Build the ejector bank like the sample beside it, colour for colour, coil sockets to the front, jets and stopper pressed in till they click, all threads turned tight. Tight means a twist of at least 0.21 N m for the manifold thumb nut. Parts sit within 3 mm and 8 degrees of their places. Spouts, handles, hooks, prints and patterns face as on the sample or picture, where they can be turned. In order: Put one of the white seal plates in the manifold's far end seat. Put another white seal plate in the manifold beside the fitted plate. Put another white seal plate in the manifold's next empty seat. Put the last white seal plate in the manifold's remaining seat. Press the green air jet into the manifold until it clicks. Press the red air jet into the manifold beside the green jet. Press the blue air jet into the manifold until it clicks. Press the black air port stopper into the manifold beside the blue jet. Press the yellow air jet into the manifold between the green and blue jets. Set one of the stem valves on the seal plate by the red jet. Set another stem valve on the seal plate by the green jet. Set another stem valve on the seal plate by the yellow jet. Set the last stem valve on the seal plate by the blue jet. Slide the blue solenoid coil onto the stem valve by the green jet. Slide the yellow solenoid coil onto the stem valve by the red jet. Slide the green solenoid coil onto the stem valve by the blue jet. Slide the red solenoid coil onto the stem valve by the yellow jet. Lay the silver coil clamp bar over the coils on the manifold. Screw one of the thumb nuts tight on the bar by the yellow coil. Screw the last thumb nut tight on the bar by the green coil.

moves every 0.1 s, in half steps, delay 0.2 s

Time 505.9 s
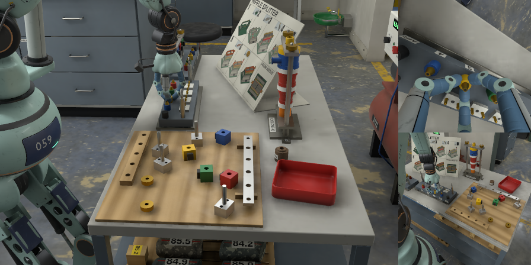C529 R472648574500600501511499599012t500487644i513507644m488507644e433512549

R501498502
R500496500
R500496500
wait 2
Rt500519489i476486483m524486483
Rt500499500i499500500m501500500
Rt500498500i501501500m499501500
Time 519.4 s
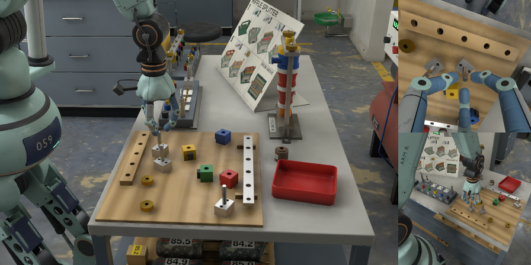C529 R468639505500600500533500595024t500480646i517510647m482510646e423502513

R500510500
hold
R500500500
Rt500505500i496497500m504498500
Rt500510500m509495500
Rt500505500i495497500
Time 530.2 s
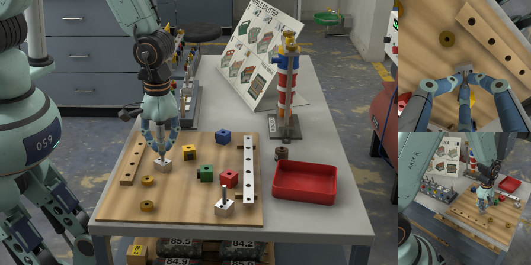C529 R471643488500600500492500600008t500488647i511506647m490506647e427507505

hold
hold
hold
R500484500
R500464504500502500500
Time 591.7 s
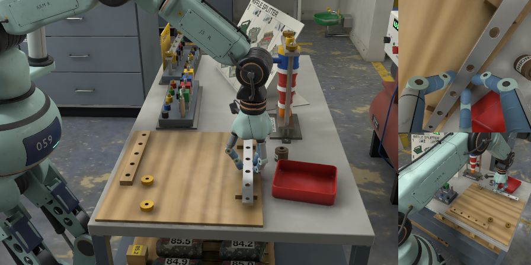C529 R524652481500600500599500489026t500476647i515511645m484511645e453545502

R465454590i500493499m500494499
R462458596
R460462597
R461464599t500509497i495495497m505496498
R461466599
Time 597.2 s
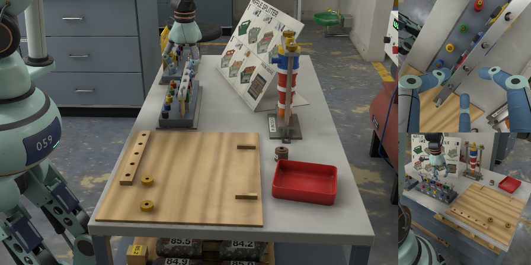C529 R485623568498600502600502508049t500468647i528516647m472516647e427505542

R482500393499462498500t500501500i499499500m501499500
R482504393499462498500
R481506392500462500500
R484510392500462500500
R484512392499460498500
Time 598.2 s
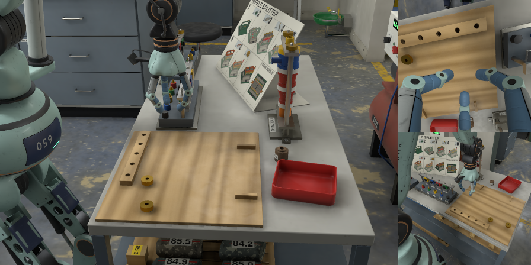C529 R475626510499600501570500571041t500471646i525514647m475514647e418498518

R482514393499462498500
R482516393497462499500
R482520393498462501500
R484524392500462500500
R485530394499462498500
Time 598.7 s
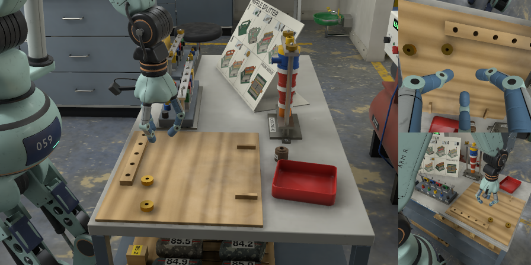C529 R469630480499600501541499591041t500471646i525514647m475514647e419501506

R484536397497462499500
R485546406497464499500
R487558418499470498500
R491560439499478498500
R496548468497488499500
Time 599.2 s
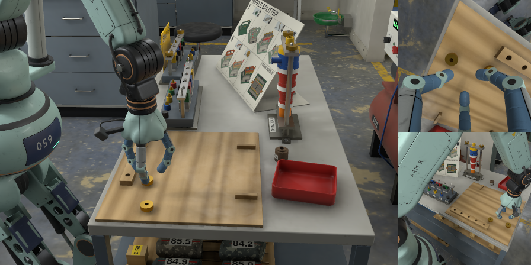C529 R465640453500600501508499600041t500471646i525514647m475514647e422509491

R499532489
hold
hold
hold
R500512500
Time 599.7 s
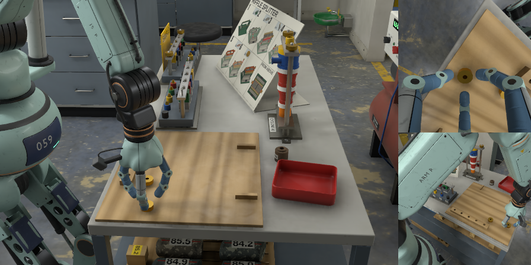C529 R464649447500600500500500600041t500471647i525514647m475514647e426517483

R501522502
R501526502
R500522500
R500514500
hold
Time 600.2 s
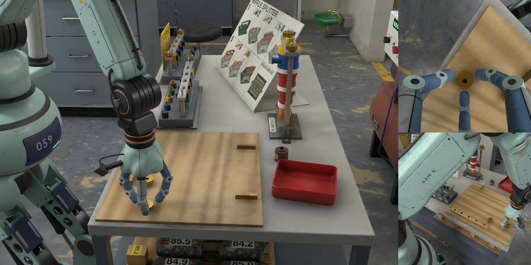C529 R464653447500600500500500600041t500471646i525514647m475514647e427520482

hold
Rt500506500i494497500m505497500
Rt500510500i491495500
Rt500505500i495497500m505497500
Rt500505500i495497500m505497500
Rt500502499i496498498m505497498
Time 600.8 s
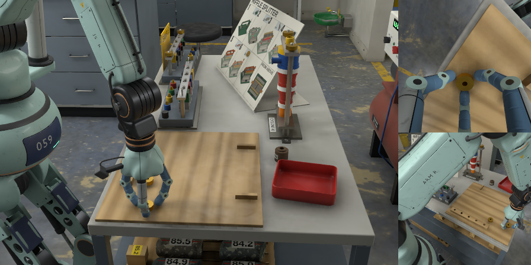C529 R464654447500600500500500600033t500476647i521512647m478512647e428521482

Rt500506497i491495495m508495495
Rt500509495i488493493m512493493
Ri488493494
Rt500509496
hold
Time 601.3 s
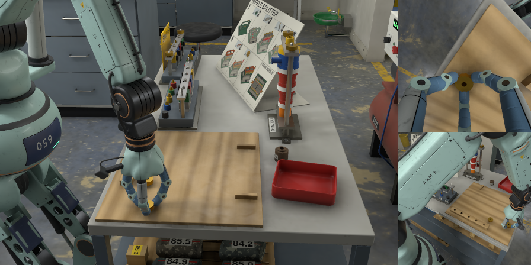C529 R464654447500600500500500600024t500480646i517510646m482510646e428521482

hold
R501484502500498500500
R501466506500496500500
R504448528500490500500
R506436552500484500500
R510438572500476500500t500509496i488492494m512494494
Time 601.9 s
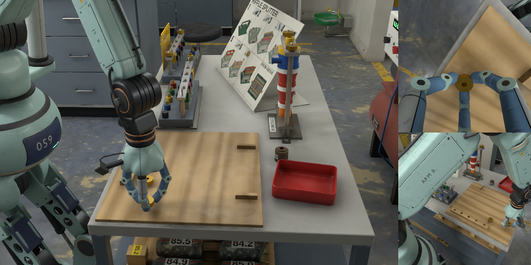C529 R464651448500600500499500600024t500480645i517510646m483510645e427518483

R512446587500470500500t500511495i487491493m513493493
R512458596501466502500t500512494i485490491m515491492
R512464601501466502500t500513494i484490491m516491492
R515470601503466501500m515491492
R513474602502464499500
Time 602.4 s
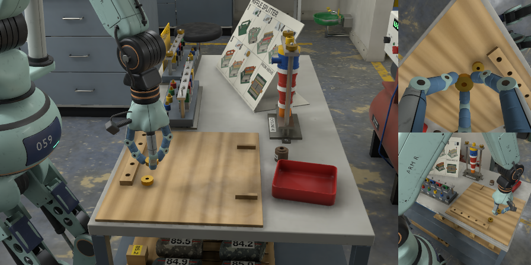C529 R467636467500600499476501597023t500480645i517509646m483510645e421506498

R513478602500464500500
R514480604501464502500
R514482604503464501500
R512484605502464499500
R514484604502464499500
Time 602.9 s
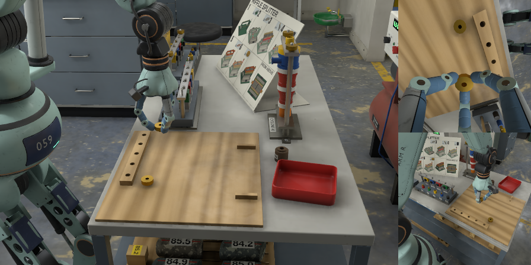C529 R471629495499600499446501584023t500480645i517509645m483510645e418499511

R514484604503464501500
R514484604501464502500
R514484604500466500500
R515484606502464499500
R515486606503464501500
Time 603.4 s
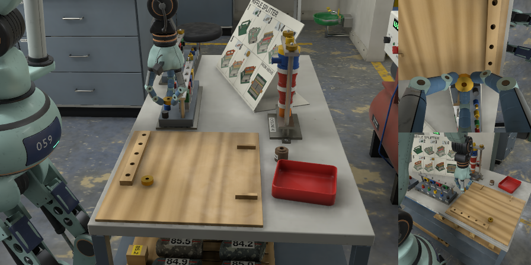C529 R475625524499600499421500561023t500480645i517509645m483510645e418497522

R513486602503466501500
R514484604503464501500t500513494m514490492
R514484604503464501500
R515484606500464500500
R514486604500464500500
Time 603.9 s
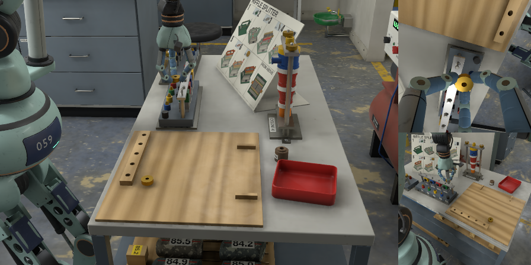C529 R479621552500600499405500531023t500480645i517509645m483510645e419498533

R514486604503464501500
R514488604503464501500
R514488604503464501500
R513490607502464499500
R514492604500466500500
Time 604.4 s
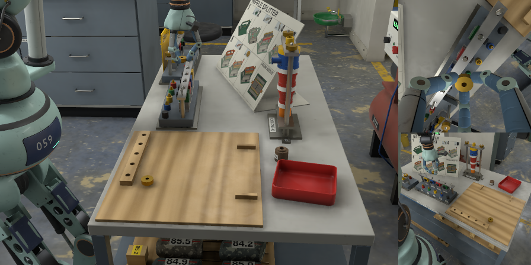C529 R483617581499600499400499498023t500480645i517509645m483509645e423503546

R514496600501466502500
R511502590503468501500
R509510566502478499500
R506514540502488499500
R502510517502494499500
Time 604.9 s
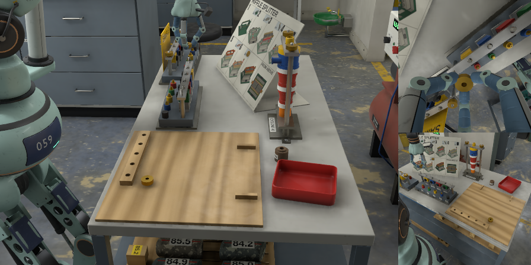C529 R487615608499600499406498466023t500480645i517509645m483509645e428512561

R500502504
Rt500509496i489493495m509493496
hold
hold
R500508500500498500500
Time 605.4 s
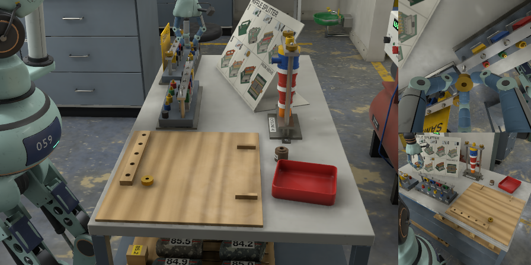C529 R487617614500600499408499460023t500480645i517510646m483509645e429515564

R500516500500494500500
R500524500502490499500
R500530500502488499500
R498526501502490499500
R498520501502492499500
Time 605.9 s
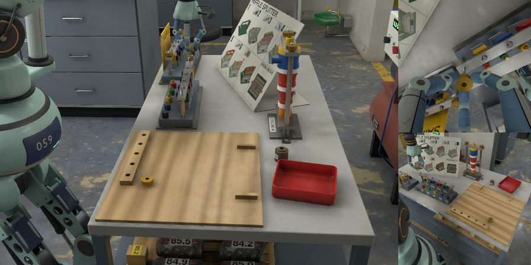C529 R487620614500600500410500457024t500480645i517510646m482509646e430516564

R500514500
R500512500
R500510500
R500512500
R500516500
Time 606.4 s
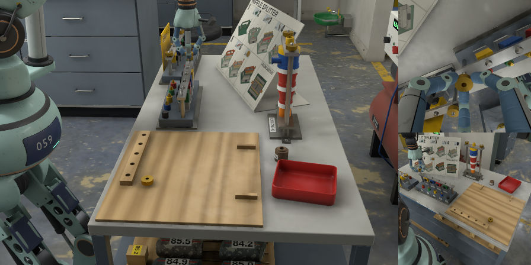C529 R487626614500600501413501451024t500480645i517510646m482509646e431518565

R500518500
R500514500
R500508500
Rt500510496i489492494m512493494
Rt500511495i488491493m514493493
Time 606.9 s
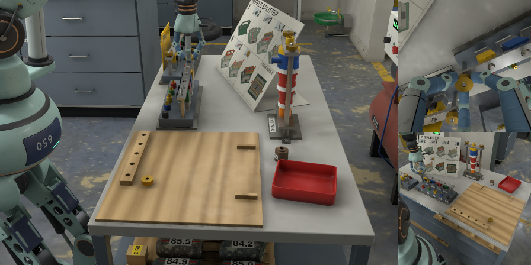C529 R487630614500600500413500451024t500480645i517510646m482509646e432520566

Rt500513494i486490492m515492492
Ri485489492m516491492
R500504500500506500500
R498504501500546500500
R498504501500588500500
R498504501498608501500
R498504501498614501500
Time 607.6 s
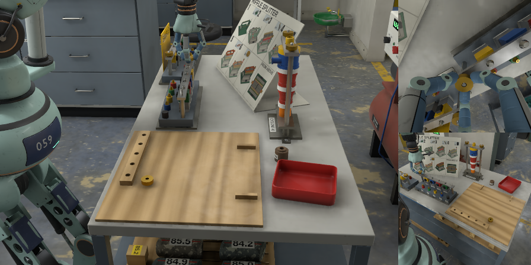C529 R487630614501600501404501472023t500480645i517509646m484510645e432520566

R498504501500614500500t500514494i484491491m513489492
R498504501500614500500
R498504501500614500500
R499504503500614500500
R501504502501614502500
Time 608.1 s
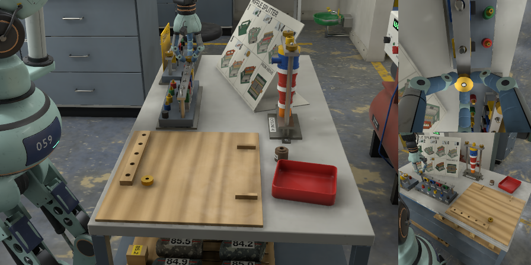C529 R487630614501600500427501568023t500480645i517509645m483509645e432520566

R501504502501614502500
R501504502500614500500
R501504502500612500500
R501504502501612502500
R501504502501614502500
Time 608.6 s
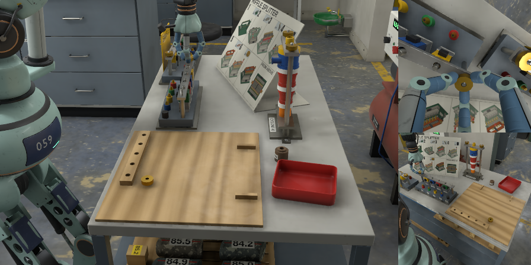C529 R487630614501600500522500597023t500480646i517509645m483509645e432520566

R501504502500614500500
R501504502500614500500
R501504502500614500500
R503504501500614500500
R500504500500614500500
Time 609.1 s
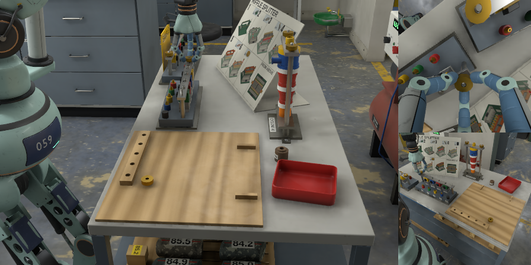C529 R488630614501600500595499530023t500480646i517509645m483509645e432520566

R500504500500614500500
R502504499500614500500
R500504500500614500500
R500504500500614500500
R500504500500614500500
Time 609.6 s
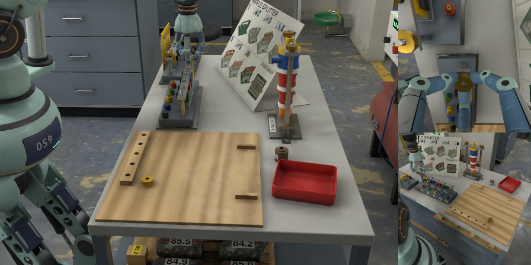C529 R488630614500600500574500433023t500480646i517509645m483509645e432520566

R500504500500612500500
R500504500500612500500t500511495i489493494m511492494
R500504500500614500500t500504498i496497498m504497498
R500504500498606501500t500499500i501500500m499500500
R500504500498568501500t500496500i502501500m497501500
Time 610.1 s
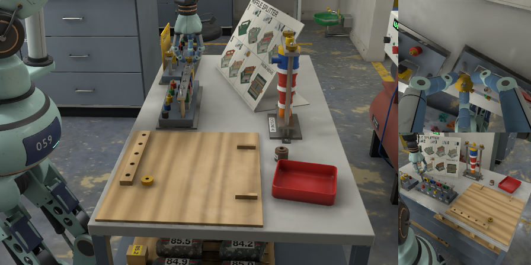C529 R488630614500600501480501402023t500480645i517509645m482510646e432520566

R500504500499526498500i503502500m497501500
hold
hold
R499496503499500503500t500499500i501501500
R497492504499492503500t500498501i502501501m499501501
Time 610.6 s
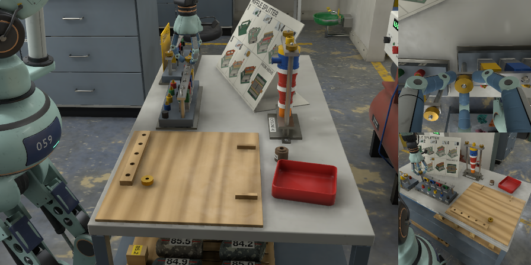C529 R488631614501600500442501418031t500476645i520511646m479511646e432520566

R499494503500454500500i502501501m498501501
R498498501500412500500t500498501i502501501m498502501
R500500500501394502500
R500502500501390502500i501501500
R500502500502388499500
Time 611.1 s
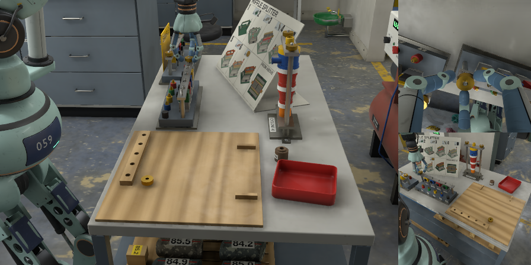C529 R487629614500600500482500402035t500474646i522512646m478513647e432520566

R500500500502388499500
R500498500501386502500
R500500500501388502500
R500502500500388500500
R500500500500388500500
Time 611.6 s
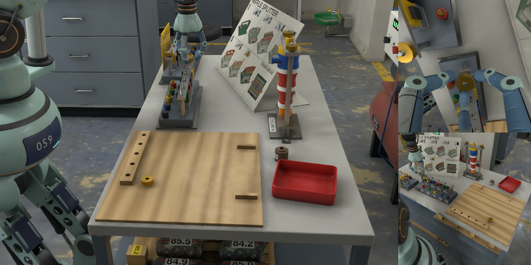C529 R487629614500600500576500435037t500474647i523513646m477513647e432520566

R500500500501388502500
R500500500501388502500
R500500500502388499500
R500500500502386499500
R500500500500386500500
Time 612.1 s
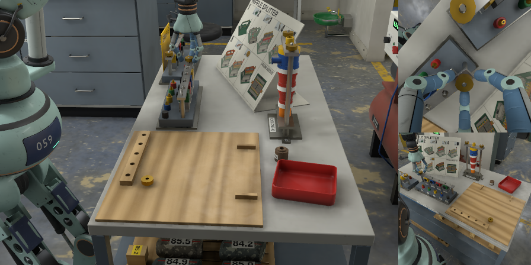C529 R487630614500600500594500533037t500474647i523513646m477513647e432520567

R500500500501388502500
R500500500501388502500
R500500500500388500500
R500500500500388500500
R500500500500388500500
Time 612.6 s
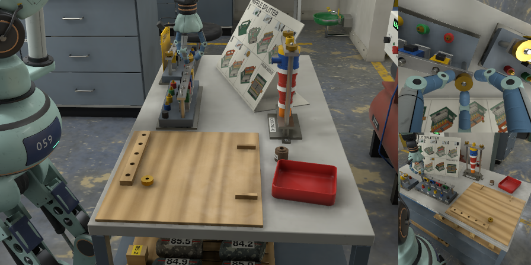C529 R487629614500600500519500598037t500474647i523513646m477513647e432520566

R500500500500388500500
R500500500503386501500
R500500500503388501500
R500500500500388500500
R500500500500386500500
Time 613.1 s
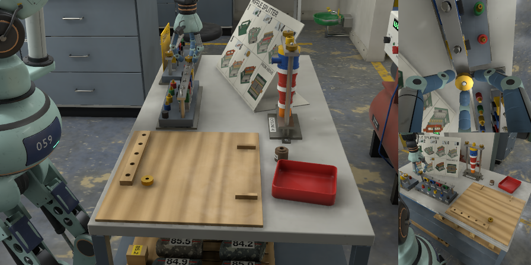C529 R487630614500600500424499565037t500474647i523513646m477513647e432520566

R500500500500388500500t500506500i495497500m506497500
R500500500502390499500t500503499i498499499m502498499
R500500500502396499500t500507498i491495497m510494496
R500500500500434500500t500505500i496498500m505497500
Rt500501501i502501501m503499501
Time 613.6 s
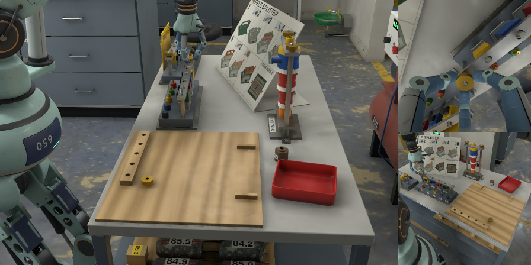C529 R487629614500600500405500468030t500478646i520512646m480511646e432520566

R500500500500496500500t500503499i496497499m504498499
Rt500509495i487492493m512493493
Rt500513493i482489490m517491490
R500500500500508500500t500510495i487492493m513494493
R500500500500546500500m513494493
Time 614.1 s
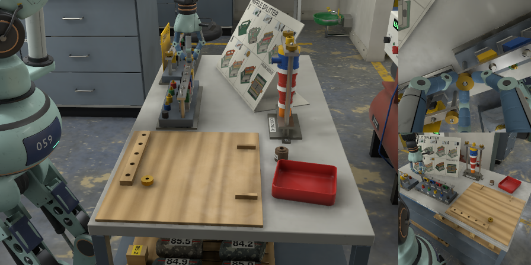C529 R487630614500600500414500450024t500480646i518510646m483509646e432520566

R500500500500588500500i486493493m513493492
R500500500500610500500
R500500500500614500500t500511495i483494492m514490492
R500498500498612501500t500513494i481493490m516489490
R498498501498612501500t500514493i480492489m517489489
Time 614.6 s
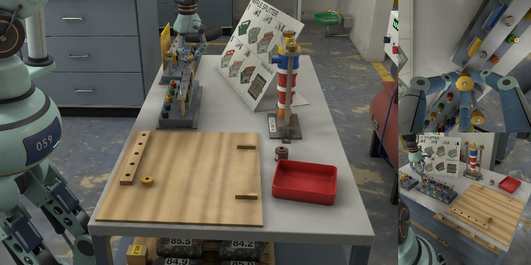C529 R487630614500600500401500513023t500480645i519509645m484510645e432520566

R498500501500612500500
R498498501499612498500i481492490
R498498501498612501500
R499498503500612500500
R498498501500612500500
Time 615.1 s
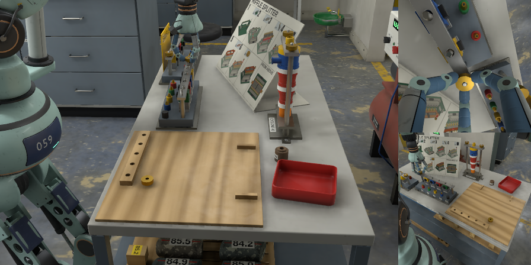C529 R487630614500600500461500592023t500480645i518509645m484509645e432520566

R498498501500614500500
R499498503500614500500
R499498503500612500500
R499498503498612501500
R499498503498612501500i482493491
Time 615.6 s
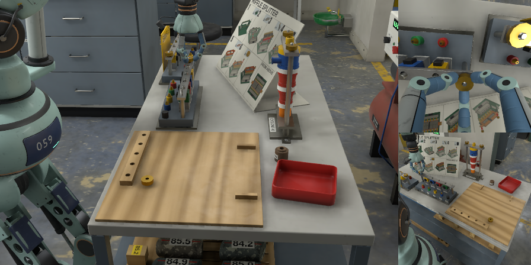C529 R487630614500600500560500580023t500480645i517509645m483509645e432520566

R499498503499612498500
R498498501499614498500
R501498502500612500500
R501498502500614500500
R500498500499612498500
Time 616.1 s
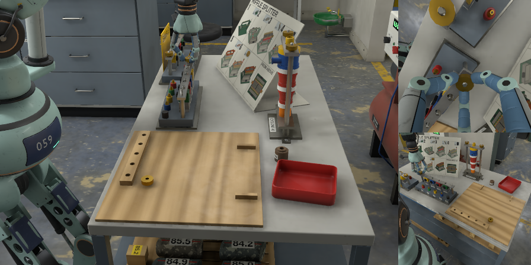C529 R487630614500600500599500488023t500481645i516510645m483509645e432520567

R500498500499614498500
R500498500500614500500
R500498500500612500500
R498500501500612500500
R498500501500612500500t500510495i487494493m515492492
